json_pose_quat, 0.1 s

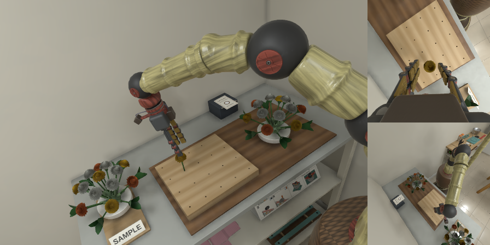R 502 450 182, -5 -21 -98, -98 22 0, 56. Base. Camera -161 455 761, 81 -5 -59, -21 -96 -20
{"arm": {"position": [0.502, 0.450, 0.182], "rotation": [0.082, 0.621, -0.776, 0.067], "gripper": 0.056}, "base": [0.000, 0.000, 0.000]}

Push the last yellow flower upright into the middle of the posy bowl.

{"arm": {"position": [0.500, 0.456, 0.178], "rotation": [0.080, 0.622, -0.776, 0.063]}}
